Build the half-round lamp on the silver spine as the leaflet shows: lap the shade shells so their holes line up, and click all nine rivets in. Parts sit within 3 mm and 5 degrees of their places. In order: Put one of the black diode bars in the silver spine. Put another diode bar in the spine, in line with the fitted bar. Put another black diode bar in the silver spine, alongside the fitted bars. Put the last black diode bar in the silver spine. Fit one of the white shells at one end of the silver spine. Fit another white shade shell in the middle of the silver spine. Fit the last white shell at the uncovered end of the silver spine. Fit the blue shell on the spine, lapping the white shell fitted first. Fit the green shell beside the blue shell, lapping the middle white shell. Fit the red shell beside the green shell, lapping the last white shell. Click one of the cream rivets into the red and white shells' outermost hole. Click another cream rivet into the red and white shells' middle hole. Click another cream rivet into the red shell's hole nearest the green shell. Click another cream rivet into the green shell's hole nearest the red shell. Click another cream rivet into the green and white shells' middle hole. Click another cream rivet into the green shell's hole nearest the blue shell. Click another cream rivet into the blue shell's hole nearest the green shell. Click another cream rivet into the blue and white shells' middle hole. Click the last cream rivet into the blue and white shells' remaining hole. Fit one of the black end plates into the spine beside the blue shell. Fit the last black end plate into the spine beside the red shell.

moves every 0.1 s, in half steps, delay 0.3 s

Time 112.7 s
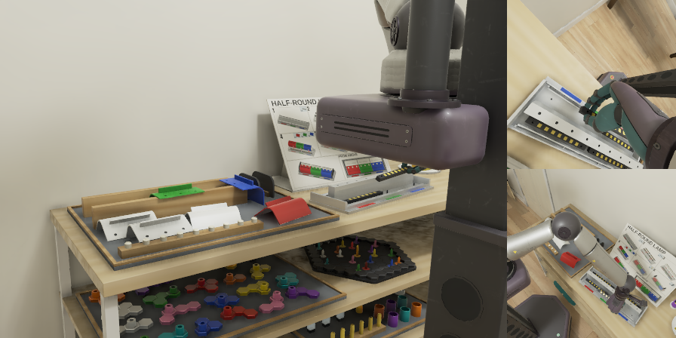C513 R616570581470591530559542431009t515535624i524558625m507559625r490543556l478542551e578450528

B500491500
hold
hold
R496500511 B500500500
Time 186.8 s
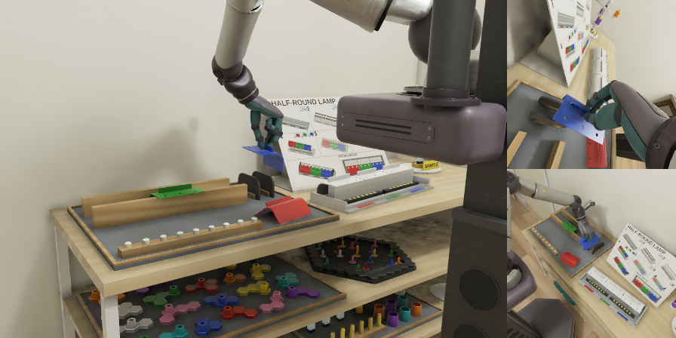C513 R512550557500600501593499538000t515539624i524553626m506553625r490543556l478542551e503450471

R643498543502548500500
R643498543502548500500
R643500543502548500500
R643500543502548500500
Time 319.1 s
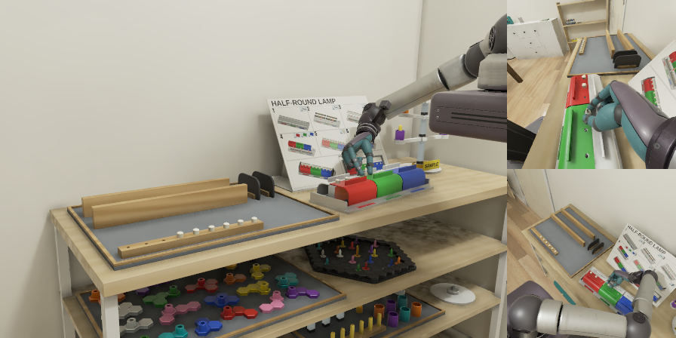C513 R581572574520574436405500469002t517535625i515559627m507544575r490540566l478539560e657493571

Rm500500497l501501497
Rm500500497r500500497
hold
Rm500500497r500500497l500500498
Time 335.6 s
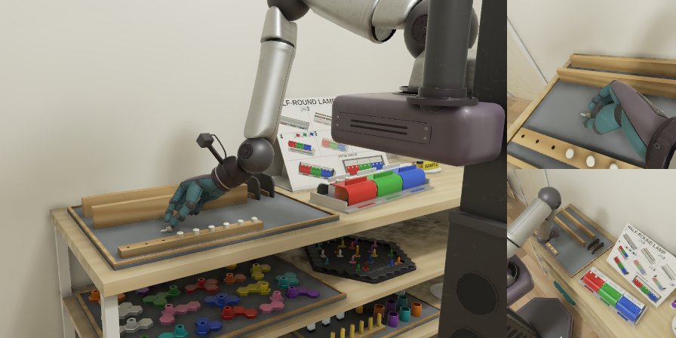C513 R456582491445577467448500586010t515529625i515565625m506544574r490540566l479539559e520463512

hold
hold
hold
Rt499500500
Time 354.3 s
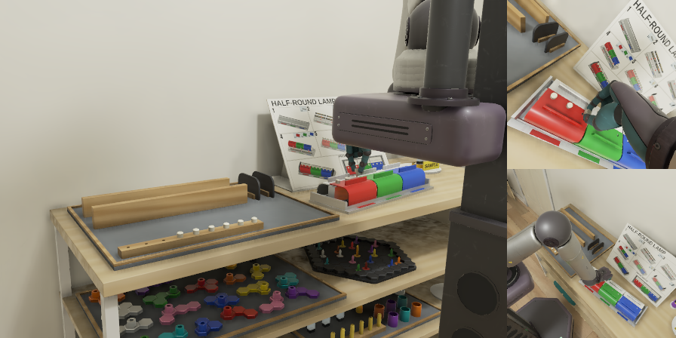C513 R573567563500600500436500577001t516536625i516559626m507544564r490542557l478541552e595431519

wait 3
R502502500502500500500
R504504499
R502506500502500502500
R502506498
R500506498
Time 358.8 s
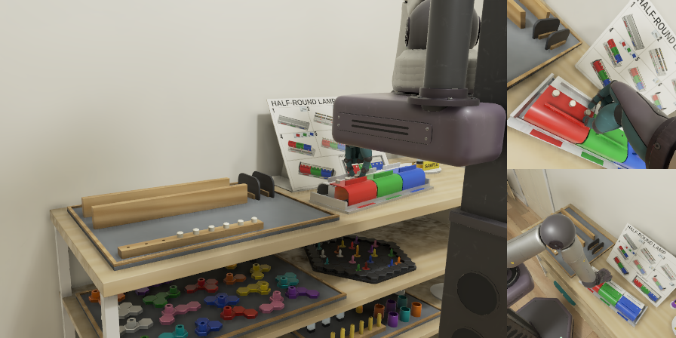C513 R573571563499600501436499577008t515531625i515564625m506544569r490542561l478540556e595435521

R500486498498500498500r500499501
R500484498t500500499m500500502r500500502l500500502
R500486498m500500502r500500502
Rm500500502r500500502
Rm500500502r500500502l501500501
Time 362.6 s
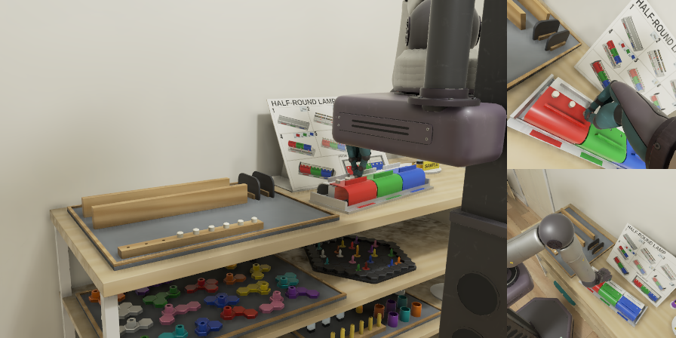C513 R573570563499600502436498577000t515539625i517550625m506544567r490541560l478540554e595435521

R500496498t500491500i498513501m500500502r500500502l500500501
Rt500493500i497517499m500500505r500499503l500500502
R500502498t500496500i498517498m500500506r500498503
R500508498i499508499m500500502r500499503l500500502
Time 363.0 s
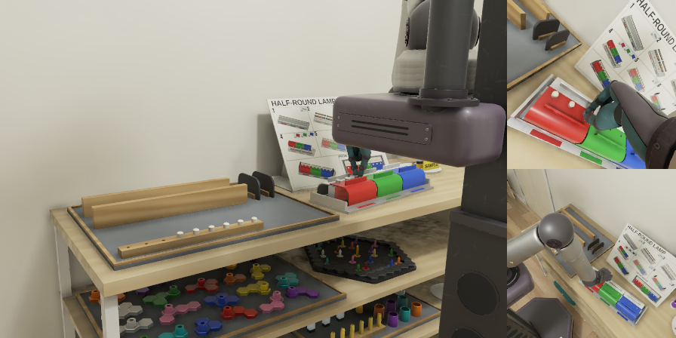C513 R573570563500600500436500577000t515536625i517551626m506544567r490541560l478540554e595434520

R500510498t500501500i500499501m500500502
R502510498i500496501m500500502r500500502l500500502
Ri500496501r500500502
Ri500497500
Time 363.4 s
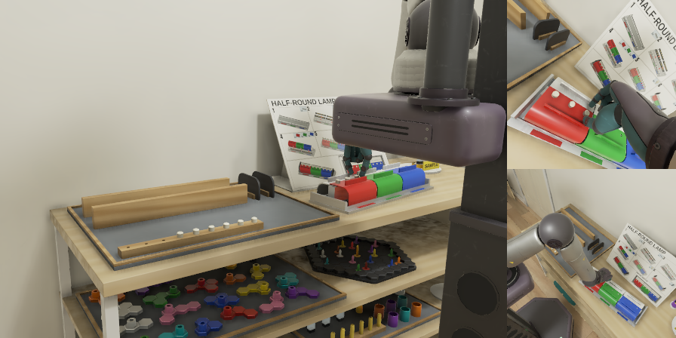C513 R573571563500600500436500577010t515530625i515567625m507544572r490540564l478540557e595434521

Rl501499502
hold
Rl501499501
hold
Rt501506500i501494500
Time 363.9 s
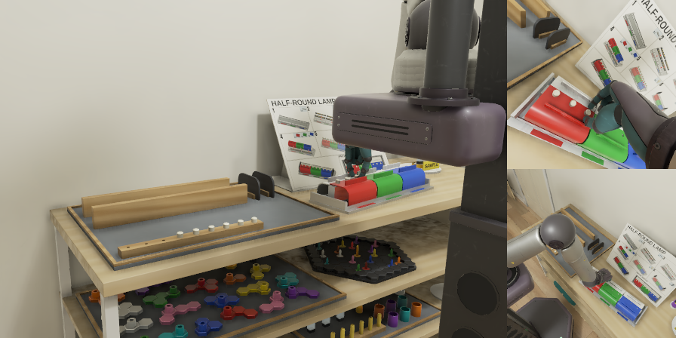C513 R573571563500600500436500577007t515531625i515563626m507544574r490540566l478540559e595435521

hold
Rt500506500i501494500
Rt500503499i500496499
R500500498t501506498i501494498m500500498r500501498l500500498
Rm500500497r500500497
R500498498m500500497l500500497
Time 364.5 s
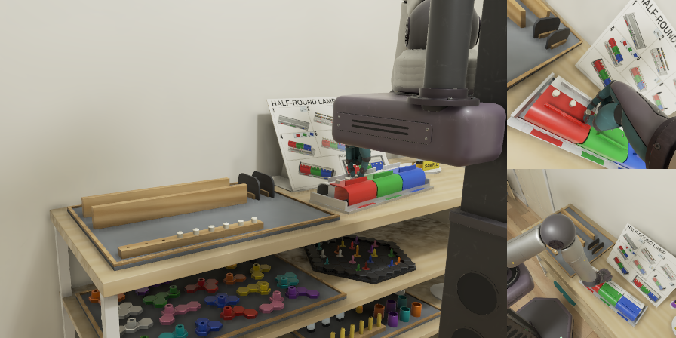C513 R573571563500600500436500577002t515535625i516559626m507544574r490540566l479539560e595435521

R500496498t500505498m500500497r500500497
hold
R500496498m500500498r500501498l500501498
hold
hold
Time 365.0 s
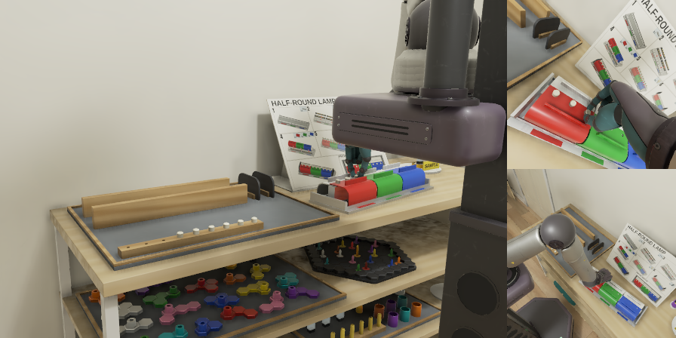C513 R573571563500600500436500577001t515535624i516559626m507544569r490540562l479539556e595435521

Rt500502499i500497499
R500498498t500499500i500499500r500500501l500499501
Rt500498500i500502500m500500501
Rt500496500i500504500
R502496498t500494500i499507499m500500502r500500501l500500501
R500492498t500496500i499505499m500500502r500500502l500500502
R499474496m500500502
R492458491m500500502r500500502
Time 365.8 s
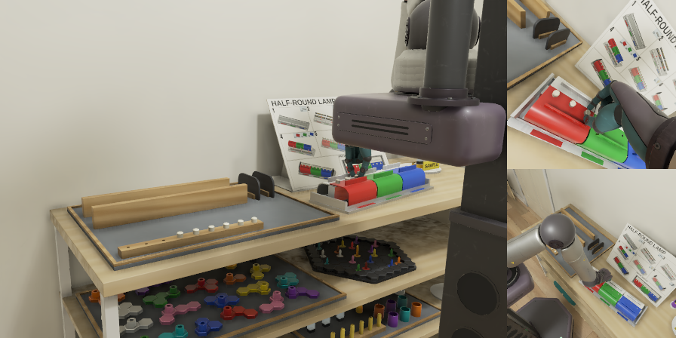C513 R573571563500600500436500577004t515533624i516561626m507544570r490540562l478539556e595435521

R464460467i500499500r500500502l501500502
R432472442500502500500m499500502
R404488421r500500502
R392494408500504500500
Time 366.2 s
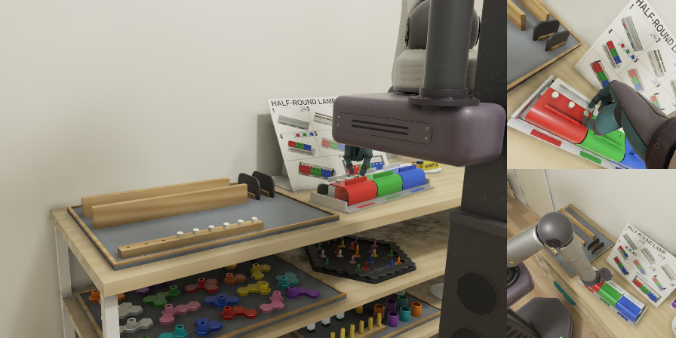C513 R572567563500600500436500577011t515529624i515566625m507544572r490540564l478539558e594430518

R389498405m500500501
R391500403500504500500
R391500403500504500500
R391498403500504500500
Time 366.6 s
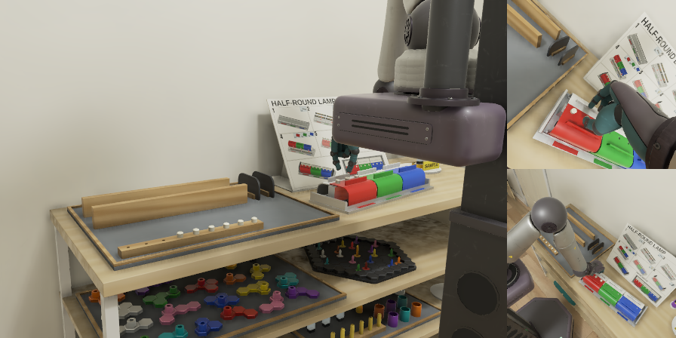C513 R559565553499600500437500578010t515529624i515565625m506544574r491540566l479539559e583427517

R389498403500504500500
R389500403500504500500
R389500403500504498500
R388500401500504498500
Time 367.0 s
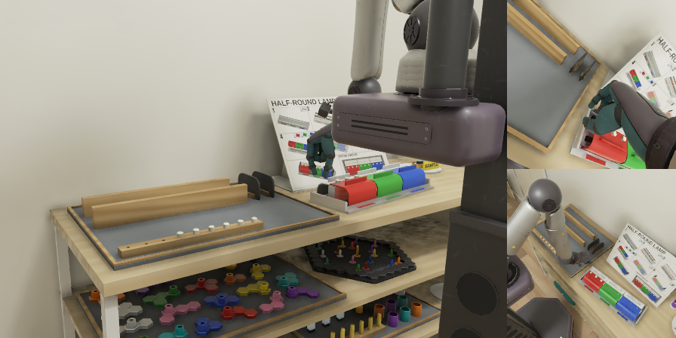C513 R539565536499600500439500579010t515529624i515565625m506544574r490540566l479539559e558425513

R388500401500504500500
R388498401500504500500
R389500403500504500500
R389498403500504500500
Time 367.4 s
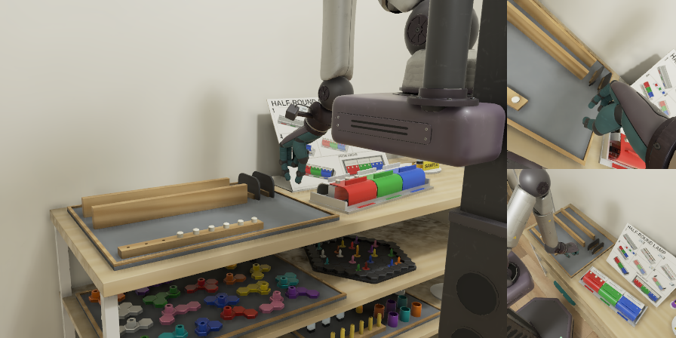C513 R520565521500600500440500580010t515529624i515565625m506544574r490540566l479539559e539426502

R389498403500504500500
R387498403500504500500
R387498403500504500500
R389500403500504500500
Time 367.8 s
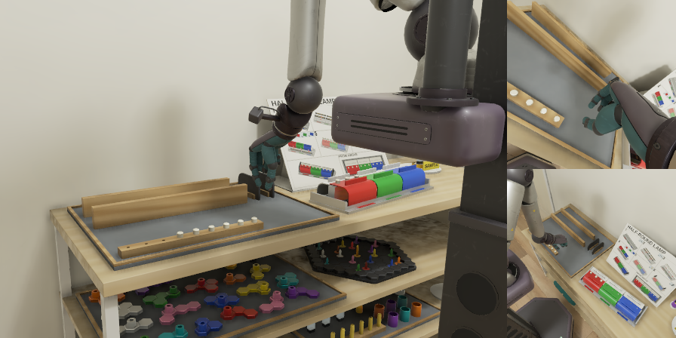C513 R502565505500600500442500582010t515529624i515565625m506544574r490540566l479539559e524426486

R388500401500504502500
R391502403498504502500
R398520409498504500500
R412540421500504500500
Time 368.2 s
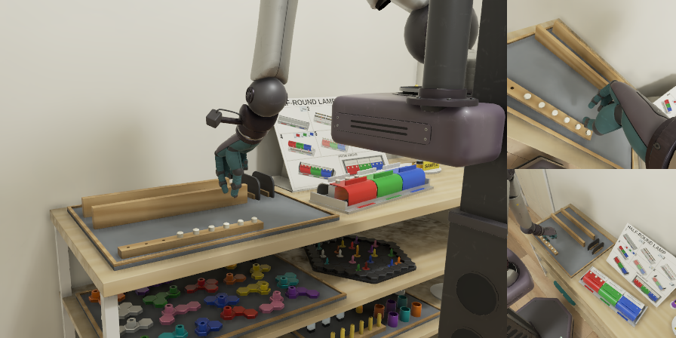C513 R486565492500600500444500583010t515529624i515565625m506544574r490540566l479539559e517426472

R438558445
R466564467
R486550486
hold
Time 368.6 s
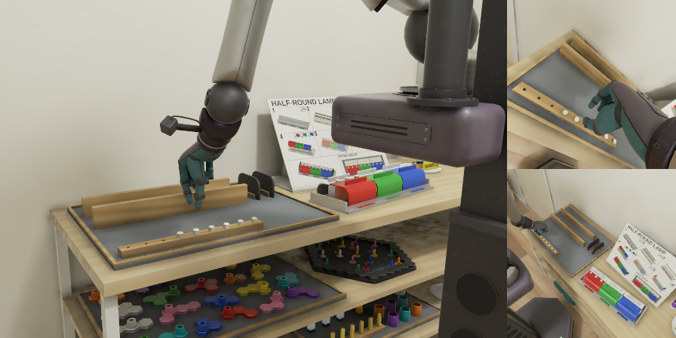C513 R467569476500600500445500584010t515529624i515565625m506544574r490540566l479539559e507434458

hold
hold
hold
hold
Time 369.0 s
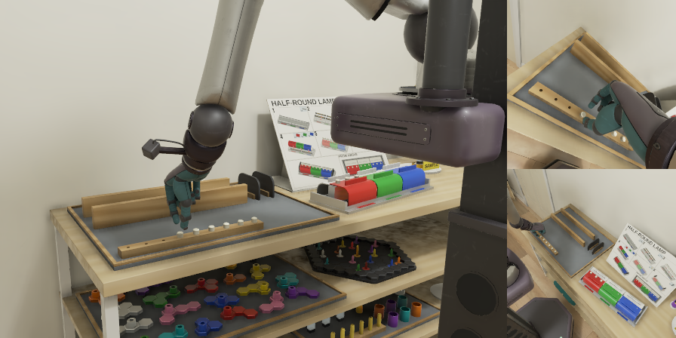C513 R464576474500600500446500584010t515529624i515565625m506544574r491540566l479539559e504440457

hold
R504498501
R506498501
hold
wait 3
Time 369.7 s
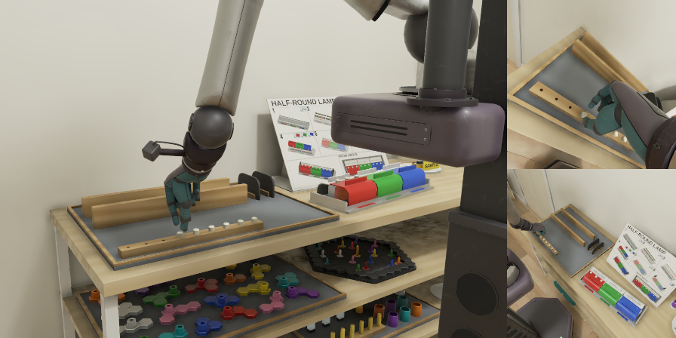C513 R464577474500600500446500584010t515529624i515565625m506544574r490540566l479539559e503440457

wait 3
R500508498
R500518498
R500526498
R502526498
R502518500
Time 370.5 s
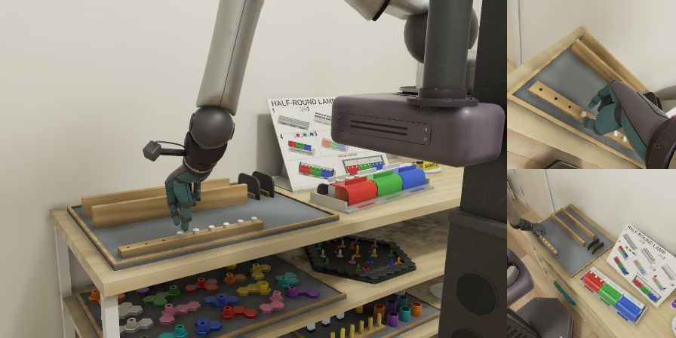C513 R464577474500600500446500584010t515529624i515565625m506544574r490540566l479539559e503441457

hold
hold
hold
hold
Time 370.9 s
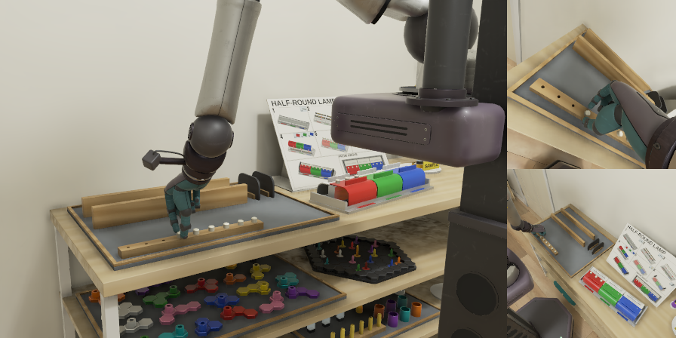C513 R463581473500600500446500584010t515529624i515565625m506544574r490540566l479539559e501444457

Rt500505500i500496500
hold
Ri500496500
Rt500504500i500496500
Rt500504500i500496500
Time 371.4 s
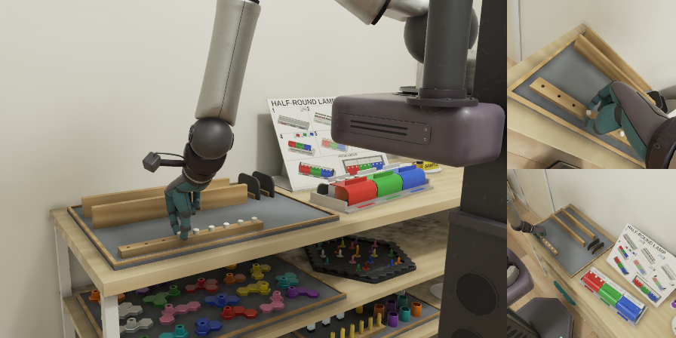C513 R463581474500600501446500584006t515532624i515562625m506544574r490540566l479539559e501444457

Rt500502500i500495500
Rt501503499i501497499
Rt501507497i501493497m500500497r500500497l500500498
Rt501508497
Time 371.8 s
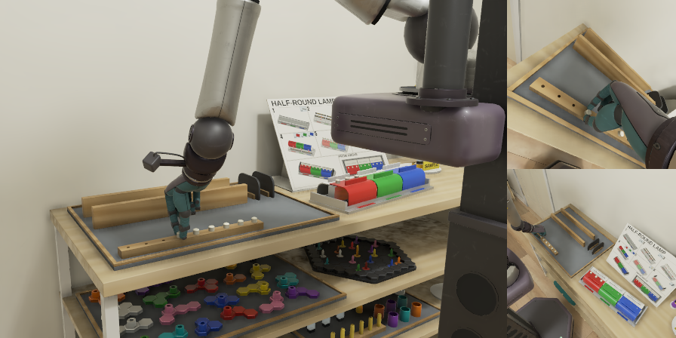C513 R463581473500600500446500584003t515534625i516560626m506544574r490540566l479539559e501444457

Rt501509498i501493498m500500497l501500497
Rm500500497r500500497
Rm500500497l500500498
Rm500500497r499500497l500500498
